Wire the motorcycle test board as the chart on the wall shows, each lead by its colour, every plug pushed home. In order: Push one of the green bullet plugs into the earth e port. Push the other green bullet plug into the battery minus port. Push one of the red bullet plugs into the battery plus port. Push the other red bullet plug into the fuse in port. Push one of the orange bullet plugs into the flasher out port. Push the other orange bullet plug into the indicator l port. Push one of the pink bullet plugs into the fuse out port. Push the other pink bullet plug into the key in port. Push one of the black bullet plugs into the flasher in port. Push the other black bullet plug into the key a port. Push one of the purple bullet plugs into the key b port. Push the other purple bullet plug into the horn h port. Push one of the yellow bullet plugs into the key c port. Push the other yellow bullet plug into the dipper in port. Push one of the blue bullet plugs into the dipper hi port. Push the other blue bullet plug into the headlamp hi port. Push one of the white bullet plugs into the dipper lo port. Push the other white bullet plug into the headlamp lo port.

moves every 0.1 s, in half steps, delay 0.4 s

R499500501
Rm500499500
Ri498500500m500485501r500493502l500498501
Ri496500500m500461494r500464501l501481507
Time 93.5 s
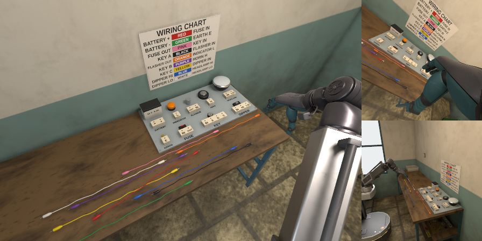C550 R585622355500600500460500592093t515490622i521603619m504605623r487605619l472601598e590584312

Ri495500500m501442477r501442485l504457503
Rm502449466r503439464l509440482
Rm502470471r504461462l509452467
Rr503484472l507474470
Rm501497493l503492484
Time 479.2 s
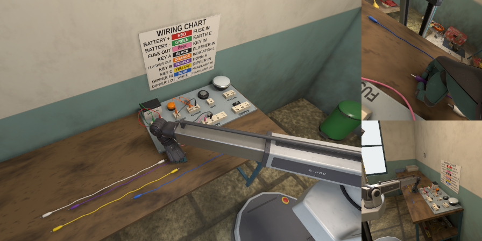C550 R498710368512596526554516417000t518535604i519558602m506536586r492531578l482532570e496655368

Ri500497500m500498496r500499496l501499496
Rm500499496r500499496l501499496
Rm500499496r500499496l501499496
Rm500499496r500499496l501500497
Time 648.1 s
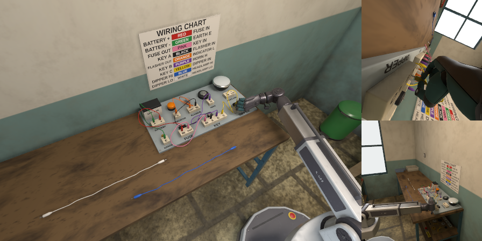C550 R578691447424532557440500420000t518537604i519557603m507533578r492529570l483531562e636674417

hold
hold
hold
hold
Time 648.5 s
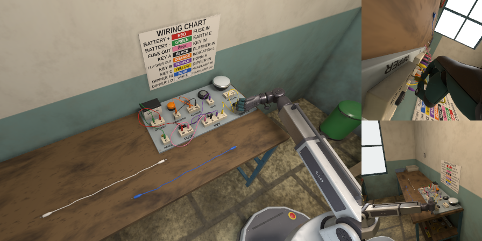C550 R579691446424532556440500420000t518537604i519557603m507533578r492529570l483531562e636674417

hold
hold
R500500500503500500500t500506497i501495498m500500499
R500500500506500500500t500506496i501495497m500500497r500500496l501500498
Rt500507496m500499496r500499496l501500497
Ri501495497m500499496r500499496
R503502500m500499496r500500496l500500498
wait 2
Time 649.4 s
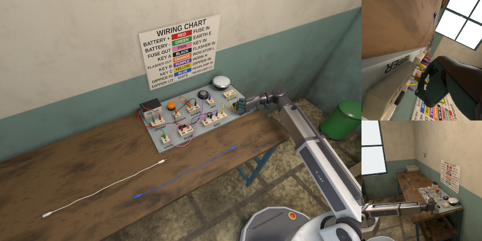C550 R579691446424531557440502420000t518537604i519556603m507533576r492529569l483531561e636674417

R500502503m500500498r499500497l501500499
hold
R499502501
R497502500
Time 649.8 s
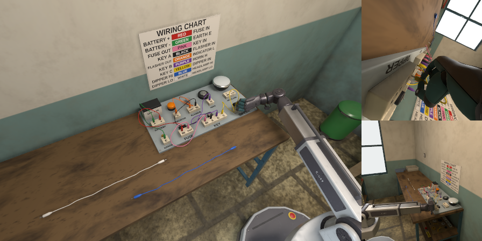C550 R579691446424531557440502420000t518537604i519556603m507532572r492529565l483531558e636674416

R499502499
R501502499
R503502500
R503504503t502509495i501494497
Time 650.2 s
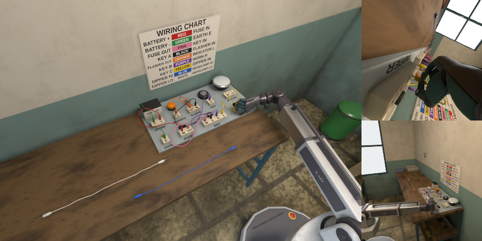C550 R579692446424531557440502420000t517537604i519556603m507532570r492529564l483531557e636674417

R501504504t502510494i501492496
R499504504t502511493i502491495
R499504501t502512492i502490494
Rt502514491i502489493
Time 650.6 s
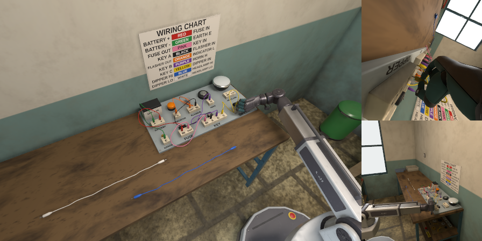C550 R579692446424531557440502420000t517537604i519557603m507532570r492529564l483531557e636674416

hold
R501502501
Rt502513491
hold
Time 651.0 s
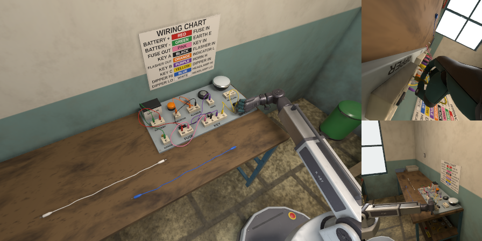C550 R579692446424531557440502420000t518538604i521557604m507532570r492529564l483531557e636675417

hold
hold
hold
hold
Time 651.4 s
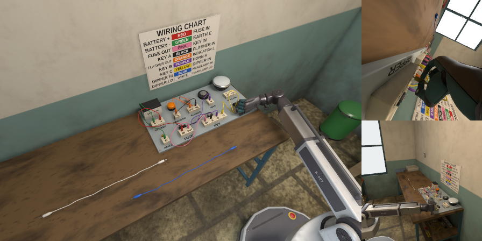C550 R579693446424531557440502420000t518538605i521557604m507532570r492529564l483531557e636675416

Rt503516488i501486490m500500501
Rt504523481i503480483r500501499l501500502
Rt505526478i504478480l501500501
Rt504523481i504481484m500500499r500500499l501500500
R499504501t503519485i503485488m500500498r500499498l500500499
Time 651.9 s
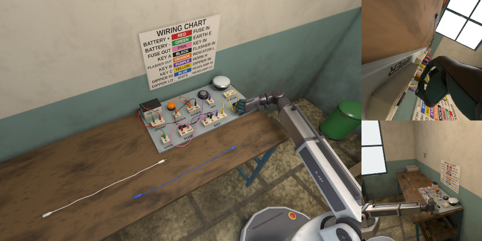C550 R579693446424531557440502420000t518538605i521557604m507532570r492529564l483531557e636675416

R499508501t504520484i504484488
R499510501t504522482i505482485r499500499
R499512501t504524479i505480483l501501501
R497514500t505526477i506479481m500500501
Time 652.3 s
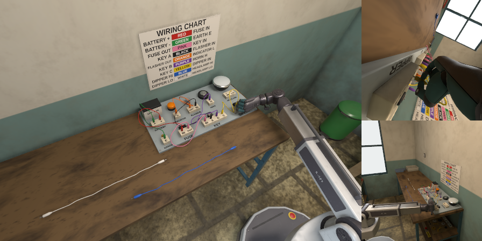C550 R579693447424531557440502420000t518538605i519556603m507532570r492529564l483530557e636675416

R499516501
R497516503
R497516503r500500499
R497518503t505525478i506478480
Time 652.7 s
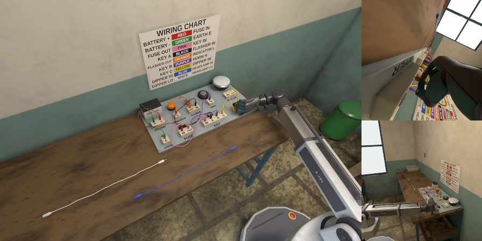C550 R579694447424531557440502420000t517538604i519556603m507532569r492529563l482531556e636676417

hold
hold
R496516504
hold
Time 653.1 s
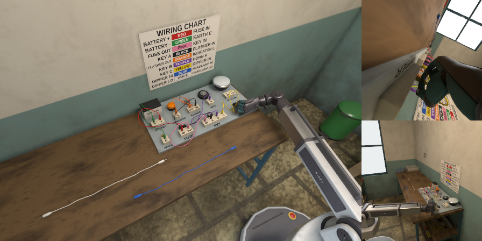C550 R579695446424531557440502420000t517538604i519556603m507532570r492529564l483531556e636677417

hold
R499508501t505522482i505481483l501500500
R499502501499500499500t505518487i504484488m500500499r500500498
R499498501491500489500t504514490i503488491l501500499
R499496501486500480500t503509494i502492495
R499494501480500475500t502508495i501493496l501500500
R499492501479500473500t502506496i501495497l501500501
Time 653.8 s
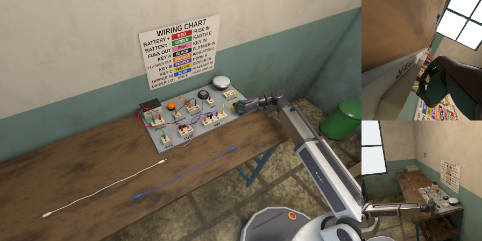C550 R579695446424531557440502420000t515538604i519556603m507532570r492529564l483531556e636677417

R499494501486500483500t501504498i500497498m500500501r499500500l501500502
R499496501494500494500t501504497m500501503r499501501l501500503
Rt500504497m500501504r499501502l501500504
hold
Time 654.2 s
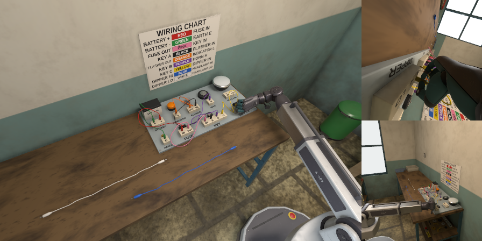C550 R579695446429546554441502420000t516538604i520557604m507532569r492529563l483531555e634671419

Rt499503498i500498499l500500502
Rt500501500i500499500m500500499r500500499l500500499
Rt500499500i500501500m500500498
hold
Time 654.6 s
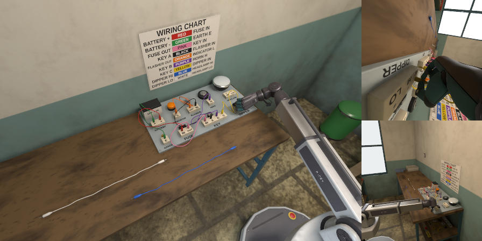C550 R579695446433555550441501420000t518537605i519557603m507533571r492529564l483531557e632667421

Rt500499500i500501500r500500499
Rt500499500i500501501
R501500501t500496501i500503501
Rt500493500i499508502m500500503r500500503l500500504
Rt500495499i499508501m499501510r499501505
Rt500499499i499504500m499502511r499501506l500501509
R501500499m499503511r499501506l500501505
R510494493499500499500i500499500r500502504l501500506
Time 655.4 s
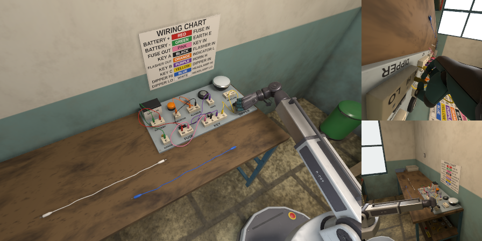C550 R579694446433554550441501420000t518535605i519559604m507533571r492529565l482531557e632667421

R520482486499500496500i500499500m500501503r500501503l500501505
R530458479496500493500m500501502r500501503
R531438477493500490500
R525428483491500489500m500501502r500500502l500501502
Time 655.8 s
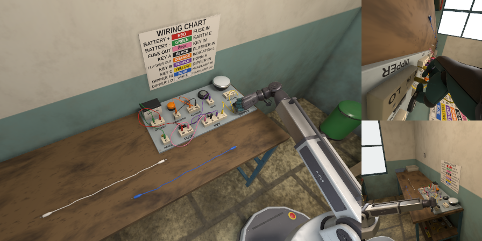C550 R579694446433555550441501420004t518531604i518566605m506535582r491530572l482531564e632667421

R514434491493500490500
R506460497494500494500
Rl501500501
hold
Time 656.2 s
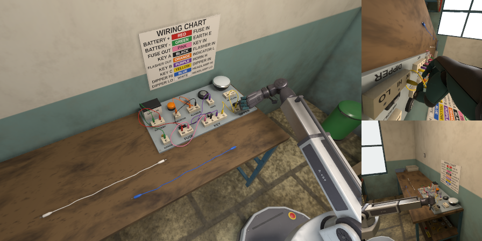C550 R583688443435558549441502420004t518531604i518565605m506536585r491532576l482532568e635658417

R500500503
hold
Rl500500501
R500498500
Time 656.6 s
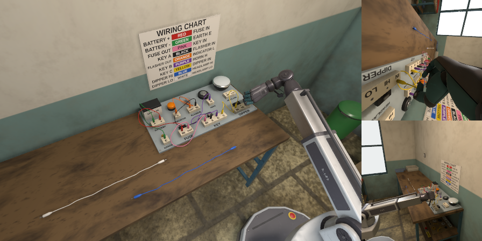C550 R586677440439564546441502420004t518531604i518565605m506536587r491532578l482532570e635648417

R500492500e499492499
R500484500e500482497
R501476501e500476500
R501468501e500468500
R501458501e500458500
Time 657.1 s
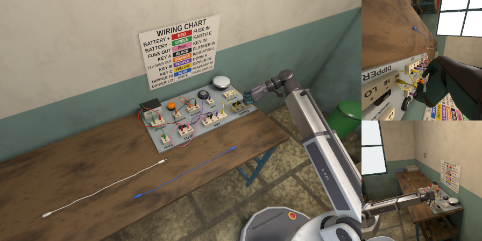C550 R586677440439564546441502420004t518531604i518565605m506536587r491532578l482532570e635648418

R499452501e500452500
R499454501e500454500
R500460500e500460500
R501458501e500458500
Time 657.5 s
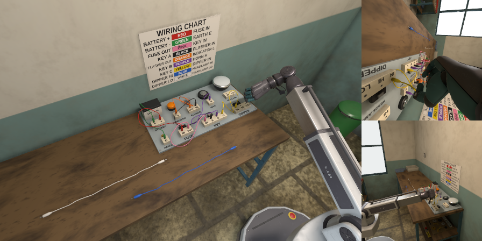C550 R586671440439564546441502420004t518531604i518565605m506536587r491532578l482532570e636643418

R501458501e500458500
R501458501e500458500
R500458503e500456500
R500456503e499456501
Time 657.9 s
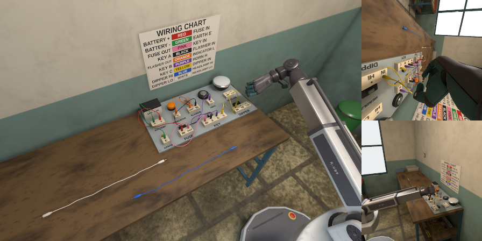C550 R586661440439564546441502420004t518531604i518565605m506536587r491532578l482532570e635633418

R500460500e499460499
R500462500e499462499
R500462500e500462500
R501458501e500458500
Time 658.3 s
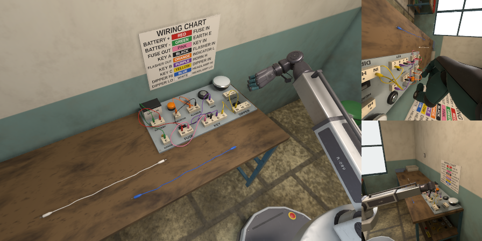C550 R586651441439564546441502420004t518531604i518565605m506536587r491532578l482532570e635624418

R501456501e500456500
R500456503e499456501
R499460501e500458500
R500456500e500456500
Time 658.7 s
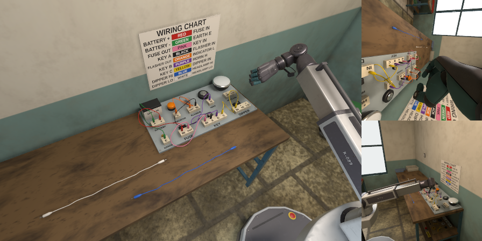C550 R586643440439564546441502420004t518531604i518565605m506536587r491532578l482532570e635615418

R501454501e500454500
R501452501e500452500
R501456501e500456500
R500456500e500456500
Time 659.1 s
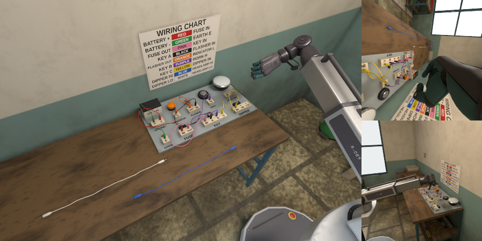C550 R586633440439564546441502420004t518531604i518565605m506536587r491532578l482532570e635606418

R500458503e499458501
R500456503e499456501
R501456501e500456500
R500458500e499458499
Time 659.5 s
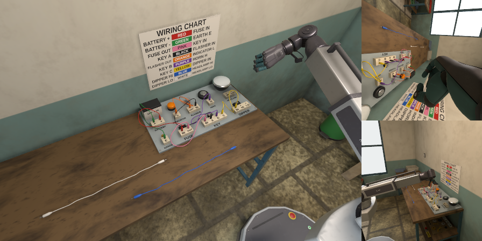C550 R586623440439564546441502420004t518531604i518565605m506536587r491532578l482532570e635596418

R500464500e499464499
R500472503e500470500
R500482503e501480501
R501490501
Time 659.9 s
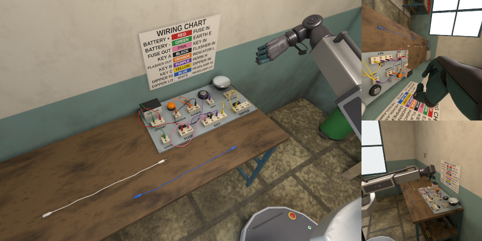C550 R586614440439564546441502420004t518531604i518565605m506536587r491532578l482532570e635586418

hold
hold
hold
hold
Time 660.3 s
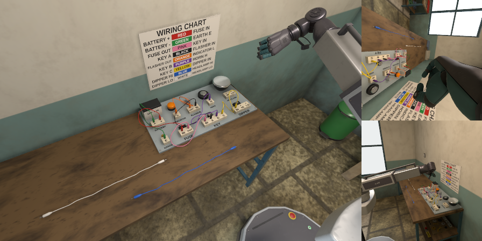C550 R586609440439564546441502420004t518531604i518565605m506536587r491532578l482532570e635580418

R499500499501498499500
R491500483506488492500
R483498463511476486500
R476498445517466480500
R473504434521460476500
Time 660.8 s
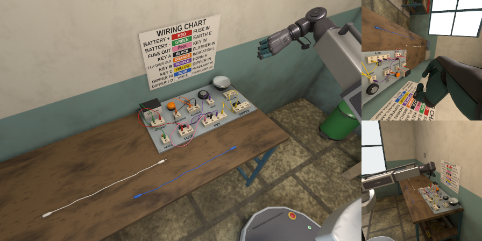C550 R586609440439564546441502420004t518531604i518565605m506536587r491532578l482532570e636580417

R469518427521458476500
R469538427518460473500
R469562429513466470500
R470584434506472469500
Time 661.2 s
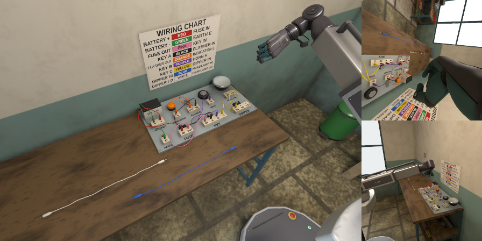C550 R584609435438566543451511413004t518531604i518565605m506536587r491532578l482532570e629576414

R473598436503478469500
R474602441503480469500
R476604442501482467500
R476606445500486466500
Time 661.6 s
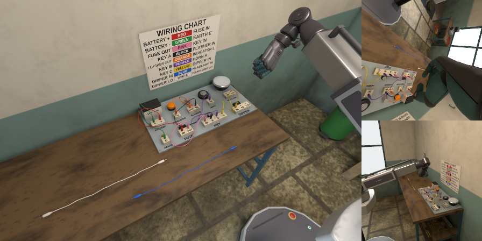C550 R576617417441573534486532407004t518531604i518565605m506536587r491532578l482532570e615576403

R479606448499490465500
R479608451499490462500
R479610451497490460500
R480608452499492462500
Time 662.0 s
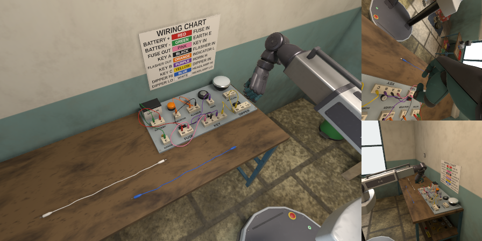C550 R572636405452583529506536407004t518531604i518565605m506536587r491532578l482532570e599591393

R480608452500492460500
R480610452501490459500
R480608455503490460500
R483602458504490462500
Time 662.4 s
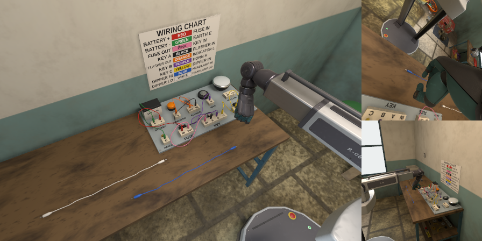C550 R567663392477594525525530408004t518531604i518565605m506536587r491532578l482532570e582609384

R484584465503492469500
R489560475503494477500
R496536484501496487500
R500516494500500494500
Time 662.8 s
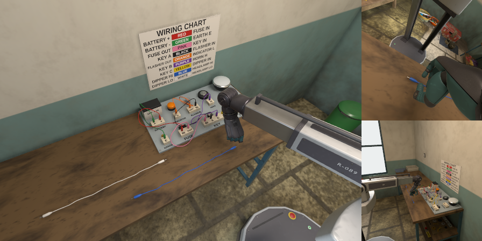C550 R563687381505597525539522410004t518531604i518565605m506536587r491532578l482532570e564631375

R500504500499500499500
hold
hold
R516512510494500497500
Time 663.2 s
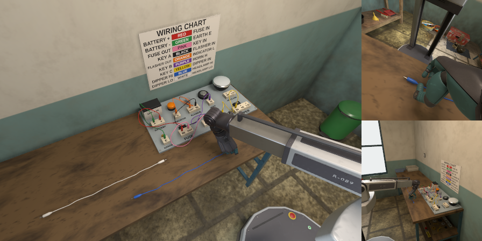C550 R561701376521594528547516413004t518531604i518565605m506536587r491532578l482532570e553646369

R528528520490502496500
R524538518492502497500
R514538511494500497500
R507530504
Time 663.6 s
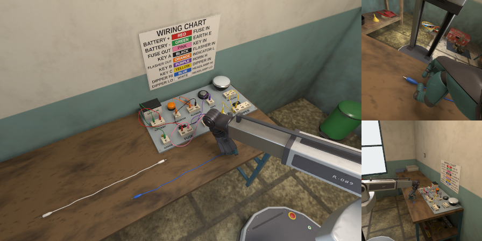C550 R561702375522593528547515413004t518531604i518565605m506536587r491532578l482532570e553647369

R503520503
R501516504t500503500i500498502
Rt500505500i500498502
hold
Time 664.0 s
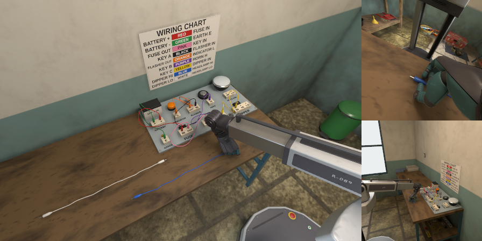C550 R566709378525594522547509412004t518531604i518565605m506536587r491532578l482532570e555654374

Ri500498502
Rt499503501i500498502
Ri499500502
Rt499501500m500499499r500499499l501500500
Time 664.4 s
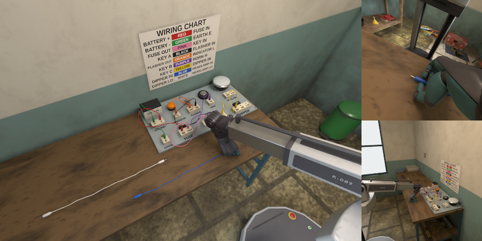C550 R566710378525594522547508412001t518532603i519560602m506537587r491532578l482532570e555655374

Rt500502499i500499500m500498496r500499496l501500497
Ri500498500l502499496
Rt499504499i500497500m500498496r500499496
Rt499503500m500498496r500499496l502500496
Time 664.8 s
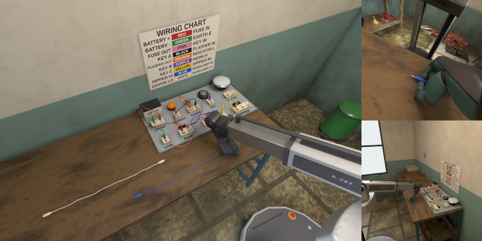C550 R566710378525594522547509412000t519535603i520558602m506537587r491532578l482532570e555655374

Rm500498496r500499496l502500496
Rm500499496r500499496l501499496
R501510501t499505498i501495499m500499496r500499496l501499496
R501508501t499507496i501492497m500499496r500499496
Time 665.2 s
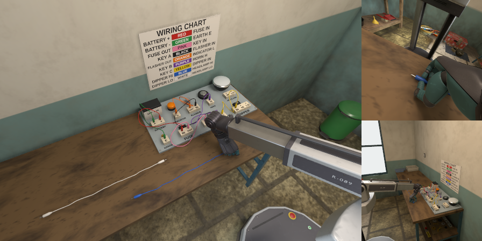C550 R566710378525594522547509412000t519536602i519558601m506535583r492531575l483531567e555656374

R501506501m500499496r500499496l501500497
R501504501t499507496m501499496r500499496
Rm500500496r500500496l500501498
hold
